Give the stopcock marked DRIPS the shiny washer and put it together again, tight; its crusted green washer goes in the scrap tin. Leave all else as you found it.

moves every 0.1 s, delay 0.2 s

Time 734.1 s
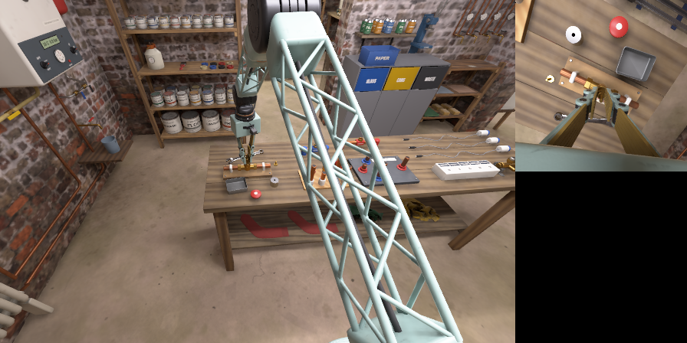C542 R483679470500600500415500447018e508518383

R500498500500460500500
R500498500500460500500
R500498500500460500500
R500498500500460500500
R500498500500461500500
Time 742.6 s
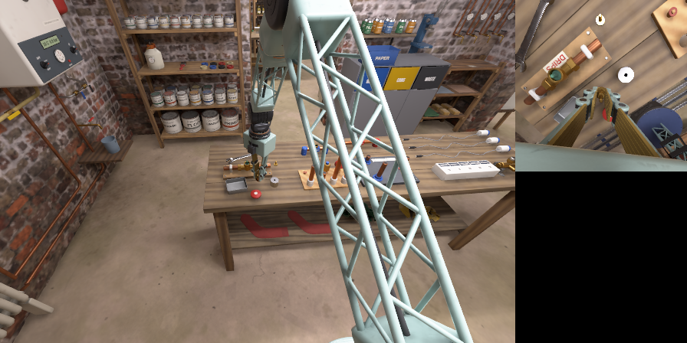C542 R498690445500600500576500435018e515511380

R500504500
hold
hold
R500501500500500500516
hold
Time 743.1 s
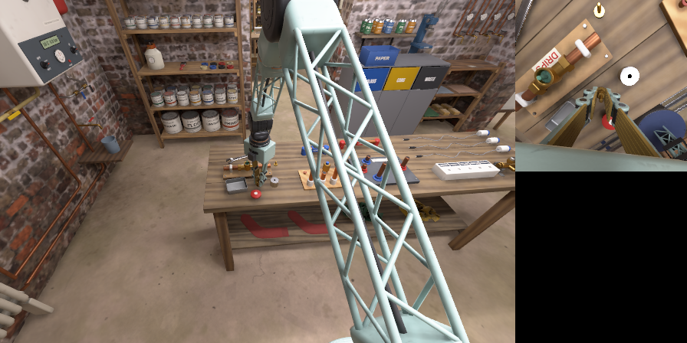C542 R498695445500600500576500435018e514513382

hold
hold
hold
hold
hold
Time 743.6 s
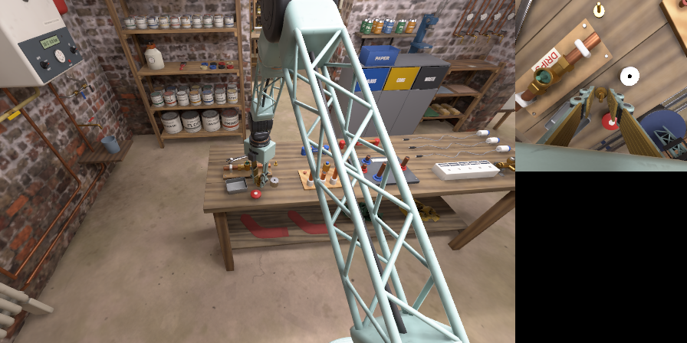C542 R498696445500600500576500435034e514513382

hold
R500487500
R500473500500500500490
R500461499
R499461502
R493466511
R486476522
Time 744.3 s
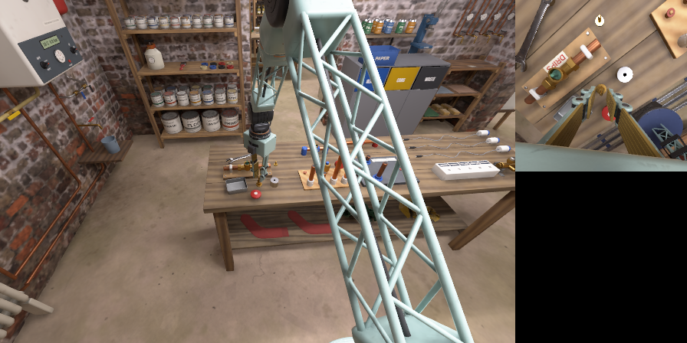C542 R498681446500600501576501435024e516503375

R478488533
R475494539
R475499540
R478503535
R484510524
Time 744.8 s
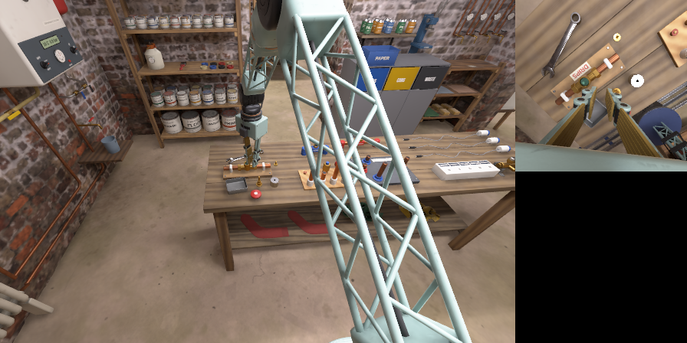C542 R489673460500600499576499435024e512507377

R491515513
R497517505
R499516502
R500510501
hold
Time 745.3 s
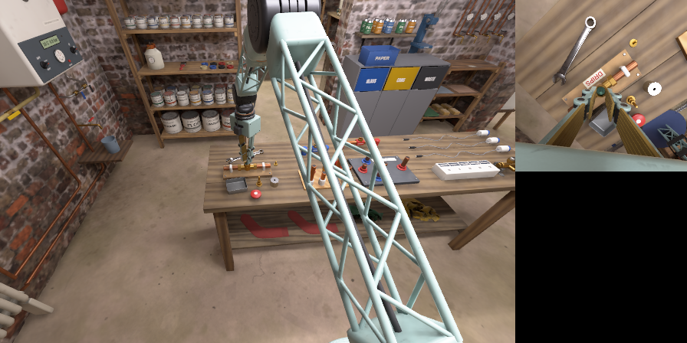C542 R482680470500600499576499435024e508519384

hold
R500500500500500500476
hold
hold
hold
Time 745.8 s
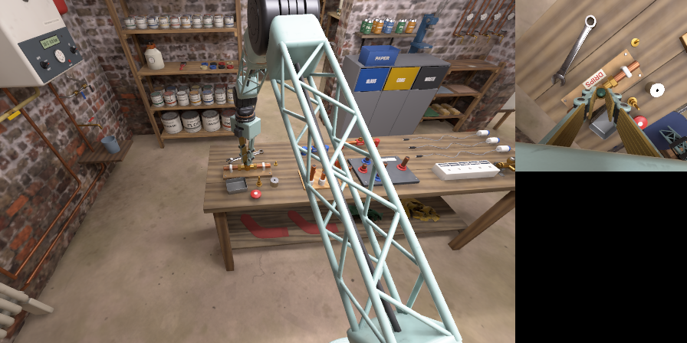C542 R483681470500600500576500435024e508519384

hold
hold
hold
hold
R500489500
R500480499
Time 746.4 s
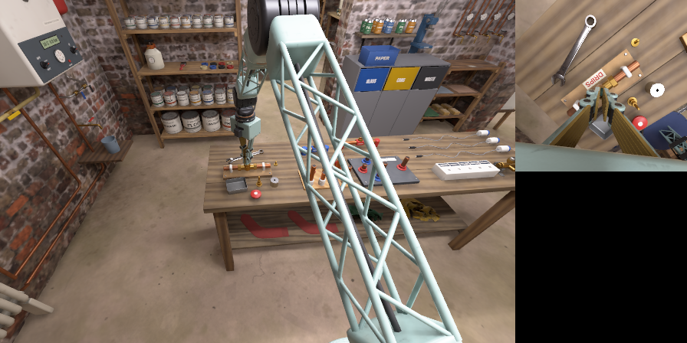C542 R483681470500600500576500435006e508519384

R497479492
R493488485
R487494472
R482499461
R479504455
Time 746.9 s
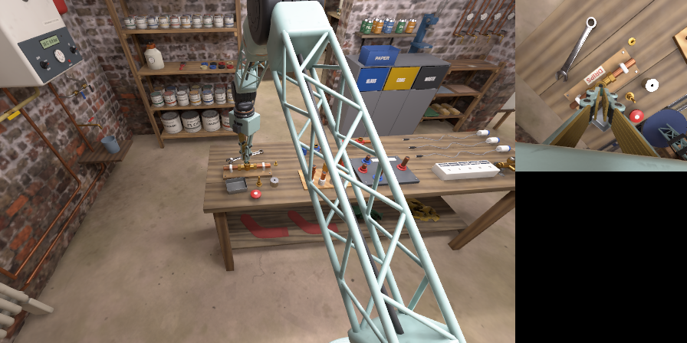C542 R480673465500600500576501435006e507511378

R480508456
R484515465
R489522476
R494523488
R499518497
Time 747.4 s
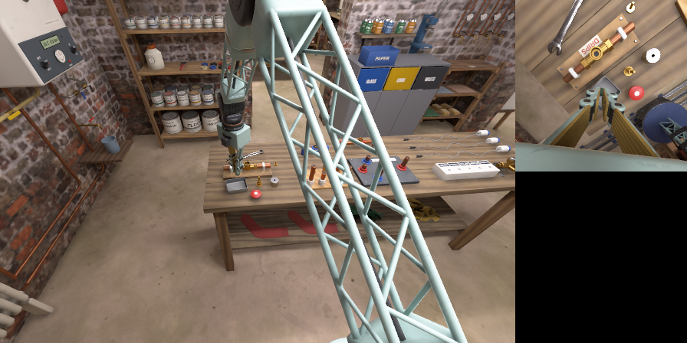C542 R470678443500600501576501435006e498505371

R501509500
hold
R500499500
hold
R500502500
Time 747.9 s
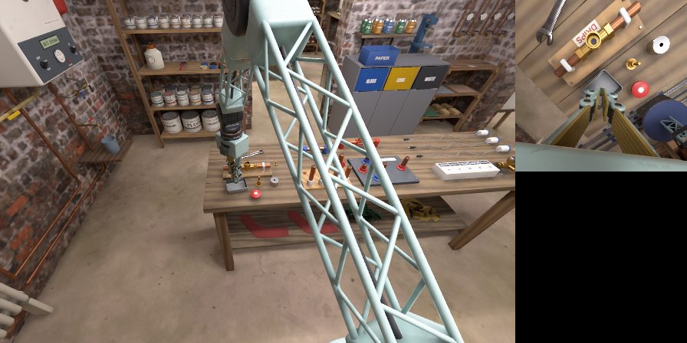C542 R470684442500600500576500435006e498508373

R500508500
R500515500
R500518500
R500516500501500500500
R500512500
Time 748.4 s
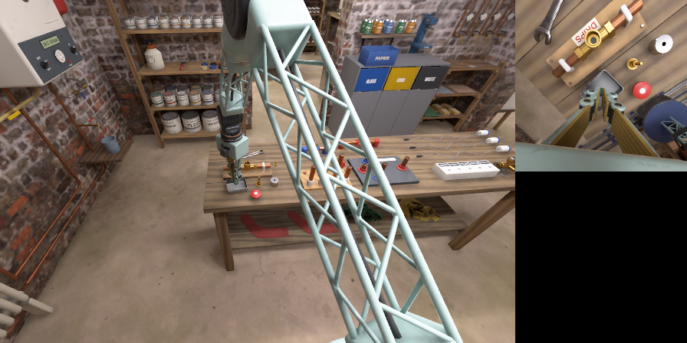C542 R470688441500600499576500435006e497511374

R500508500
hold
hold
R500501500500500500514
hold
hold
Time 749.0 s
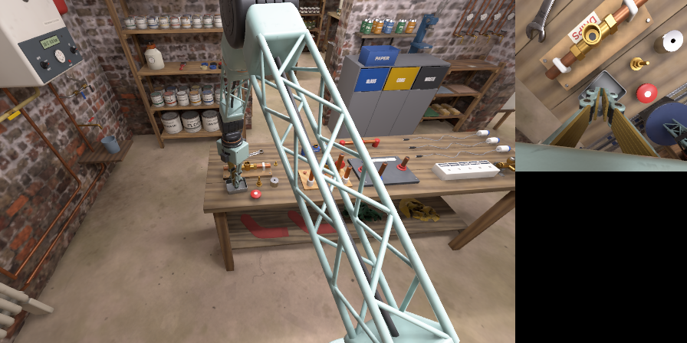C542 R470693442500600500576500435006e496514377

hold
hold
hold
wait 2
R501488500500500500508
R502475501
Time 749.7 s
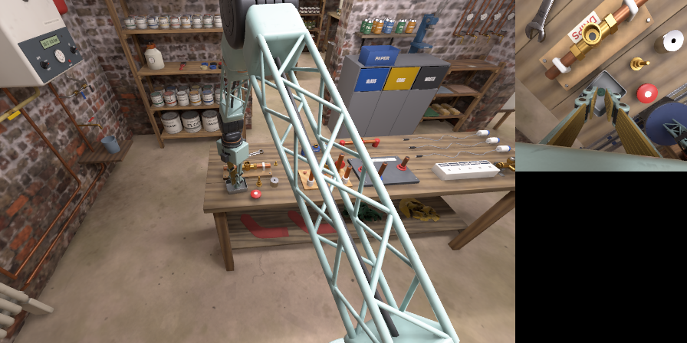C542 R470694442500600500576500435020e496514377

R507467505
R513469511
R522474519
R528479524
R534486529
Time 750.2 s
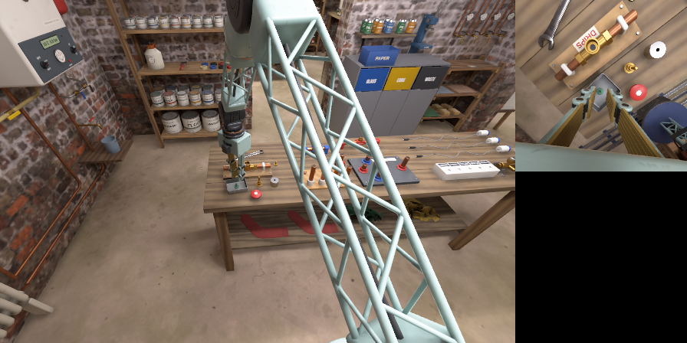C542 R474680445500600501576500435028e502505373

R536490530
R538494532
R538497532
R538499532
R538501532
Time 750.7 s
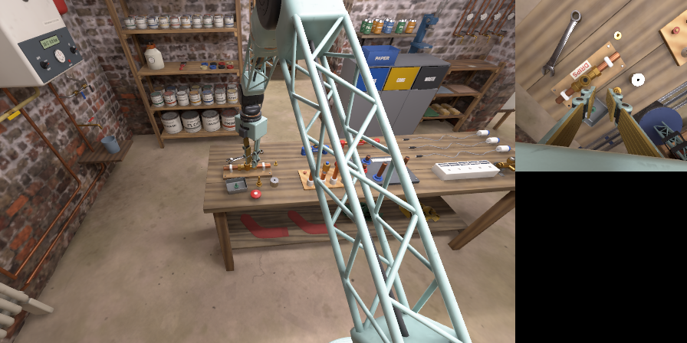C542 R491673459499600499576500435028e513507377

R538505531
R537508531
R534514529
R529521525
R519525517
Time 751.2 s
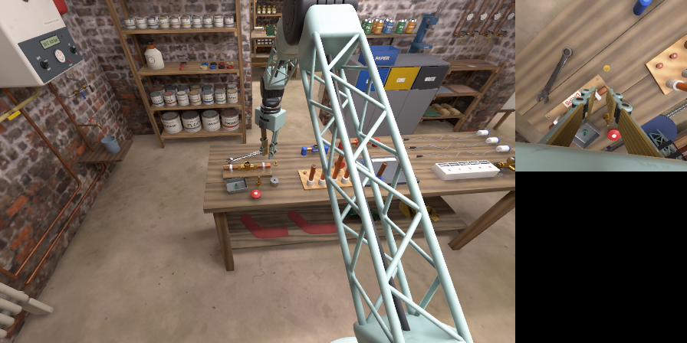C542 R514675479499600499576500435028e529520389

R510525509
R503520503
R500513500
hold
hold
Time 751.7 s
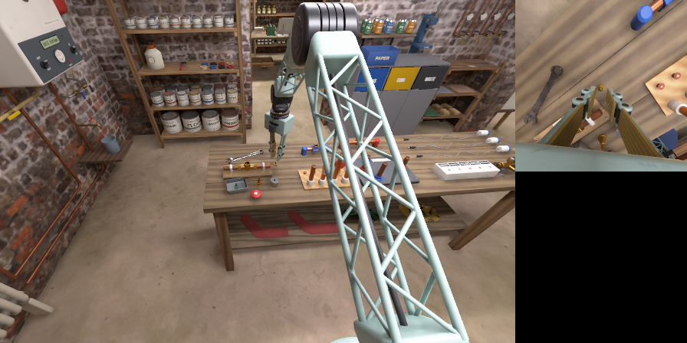C542 R522687485500600499576500435028e532529394

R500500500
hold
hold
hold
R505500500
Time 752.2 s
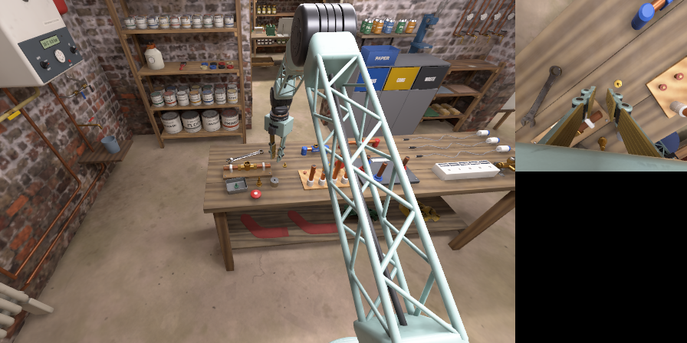C542 R522688485500600500576500435028e532529394

R510500499
R510500499
R507500499
R504500500
hold
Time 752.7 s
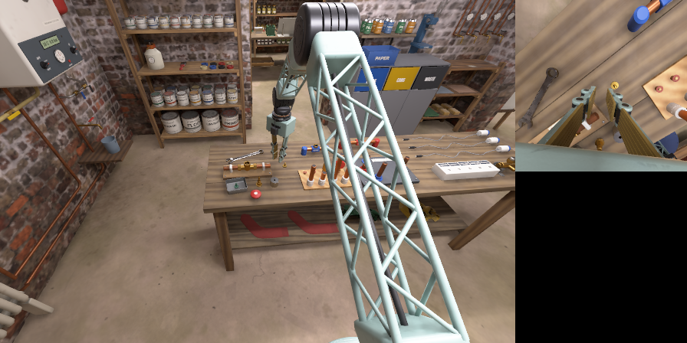C542 R525688484500600500576500435028e534528394

hold
hold
R508500498
R516500495
R519500495
